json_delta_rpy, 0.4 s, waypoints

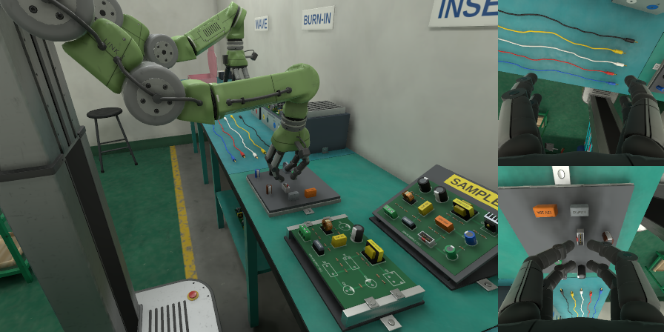R 446 -79 873, 0 24 -97, -100 0 0, 18, tips 18 -17 146, 18 17 147, -18 16 146, -18 -17 147. L 429 348 1017, -1 0 -100, 18 -98 0, 126, tips 18 74 147, 18 -74 147, -18 -74 147, -18 74 147. Base. Camera 165 -694 1227, 25 86 -44, 96 -29 -3

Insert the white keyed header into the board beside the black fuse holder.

{"right": {"position": {"x": 0.5, "y": 2.2, "z": -34.8}, "rotation": {"roll": 0.0, "pitch": 0.0, "yaw": -0.5}, "thumb": {"thumb_x": 0.0, "thumb_y": -0.4, "thumb_z": -0.1}, "index": {"index_x": 0.0, "index_y": 0.1, "index_z": 0.0}, "middle": {"middle_x": 0.0, "middle_y": 0.2, "middle_z": 0.3}, "ring": {"ring_x": 0.0, "ring_y": -0.3, "ring_z": 0.1}}, "left": {"position": {"x": 0.0, "y": 0.1, "z": -0.1}}, "base": {"forward": 0.0, "left": 0.1, "turn_left": 0.0}}
